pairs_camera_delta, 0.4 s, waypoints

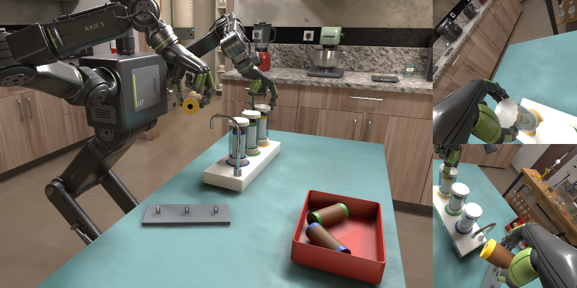R -57 -104 788, -1 94 35, 100 2 -1, 31, tips 15 22 124, 24 69 125, 6 68 125, -10 43 56, -22 41 51. L 149 -125 1076, -1 93 36, -91 13 -39, 51, tips 15 -15 125, 24 -82 126, 6 -82 125, -10 -41 66, -22 -39 59. Base. Camera 432, 1 -94 -35

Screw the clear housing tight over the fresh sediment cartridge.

R: position x=+0 y=+0 z=+0 grip=-15 thumb thumb_x=+2 thumb_y=+16 thumb_z=-4 index index_x=-1 index_y=-7 index_z=-2 middle middle_x=+0 middle_y=-8 middle_z=-3 ring ring_x=+0 ring_y=+0 ring_z=+0 little little_x=+0 little_y=+0 little_z=+0 | L: position x=+0 y=+0 z=+0 rotation rx=-0.4 ry=+17.3 rz=+6.6 grip=-17 thumb thumb_x=+3 thumb_y=-34 thumb_z=-9 index index_x=-2 index_y=+22 index_z=-3 middle middle_x=+0 middle_y=+20 middle_z=-4 ring ring_x=+0 ring_y=+0 ring_z=-5 little little_x=+1 little_y=-1 little_z=-4 | base forward=+0 left=+0 turn_left=+0.0
